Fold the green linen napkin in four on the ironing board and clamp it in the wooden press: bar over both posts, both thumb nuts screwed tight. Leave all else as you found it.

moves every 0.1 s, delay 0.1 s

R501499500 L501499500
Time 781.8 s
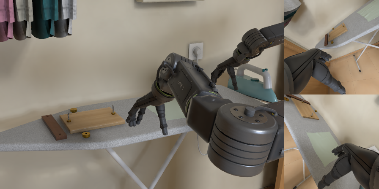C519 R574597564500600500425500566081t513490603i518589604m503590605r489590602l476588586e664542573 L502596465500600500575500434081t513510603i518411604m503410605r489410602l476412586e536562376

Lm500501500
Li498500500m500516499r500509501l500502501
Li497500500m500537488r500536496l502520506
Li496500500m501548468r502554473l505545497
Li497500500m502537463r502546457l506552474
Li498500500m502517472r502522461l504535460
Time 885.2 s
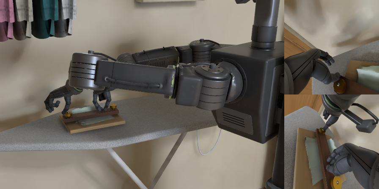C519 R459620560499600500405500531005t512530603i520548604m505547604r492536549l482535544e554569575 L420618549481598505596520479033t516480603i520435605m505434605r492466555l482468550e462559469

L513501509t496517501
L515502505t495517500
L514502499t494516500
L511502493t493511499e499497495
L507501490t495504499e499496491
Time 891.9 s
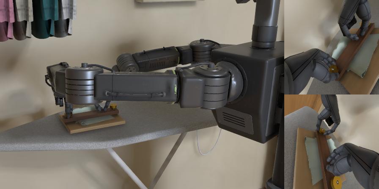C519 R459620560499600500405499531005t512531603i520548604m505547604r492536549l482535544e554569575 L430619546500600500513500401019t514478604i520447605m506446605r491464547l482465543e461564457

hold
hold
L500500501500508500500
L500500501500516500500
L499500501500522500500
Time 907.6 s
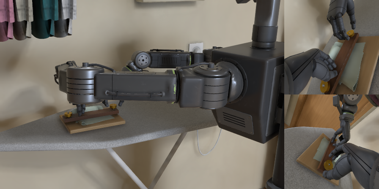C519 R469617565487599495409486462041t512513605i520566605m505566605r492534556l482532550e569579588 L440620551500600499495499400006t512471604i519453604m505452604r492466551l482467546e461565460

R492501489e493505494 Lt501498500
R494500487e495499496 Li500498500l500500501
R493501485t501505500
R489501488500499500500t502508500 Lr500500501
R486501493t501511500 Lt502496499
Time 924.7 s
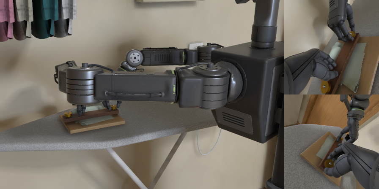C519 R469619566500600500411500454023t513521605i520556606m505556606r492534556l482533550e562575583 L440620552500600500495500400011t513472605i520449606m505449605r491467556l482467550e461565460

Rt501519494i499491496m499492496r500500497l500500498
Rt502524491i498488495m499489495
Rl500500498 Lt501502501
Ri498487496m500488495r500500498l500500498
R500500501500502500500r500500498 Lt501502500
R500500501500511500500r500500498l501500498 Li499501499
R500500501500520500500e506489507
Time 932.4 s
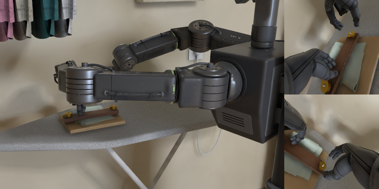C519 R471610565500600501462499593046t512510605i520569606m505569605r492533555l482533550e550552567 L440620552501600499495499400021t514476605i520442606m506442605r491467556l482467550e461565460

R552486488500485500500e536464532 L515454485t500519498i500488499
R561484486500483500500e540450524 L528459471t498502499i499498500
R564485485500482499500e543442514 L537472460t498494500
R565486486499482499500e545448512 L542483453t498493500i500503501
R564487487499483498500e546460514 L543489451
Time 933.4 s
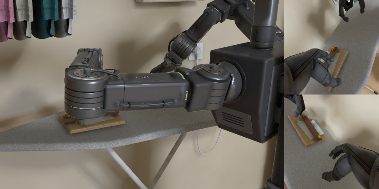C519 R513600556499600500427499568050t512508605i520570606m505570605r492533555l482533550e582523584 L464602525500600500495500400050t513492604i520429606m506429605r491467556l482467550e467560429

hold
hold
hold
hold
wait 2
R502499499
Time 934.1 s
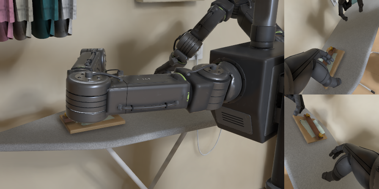C519 R516599555500600500425500566050t512508605i520570606m505570605r492533555l482533550e586523585 L466602522500600499495499400050t513492604i520429606m506429605r491467556l482467550e468561425

hold
hold
hold
hold
hold
hold
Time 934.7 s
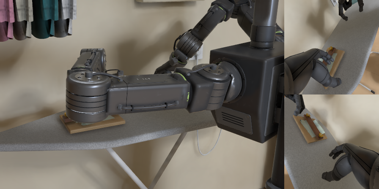C519 R516599555500600500425500566050t512508605i520570606m505570605r492533555l482533550e586523585 L466602522500600499495499400050t513492604i520429606m506429605r491467556l482467550e468561425

hold
hold
hold
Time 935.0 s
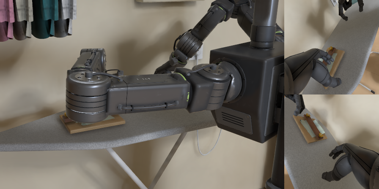C519 R516599555500600500425500566050t512508605i520570606m505570605r492533555l482533550e586523585 L466602522500600499495499400050t513492604i520429606m506429605r491467556l482467550e468561425

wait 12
R502499500
done
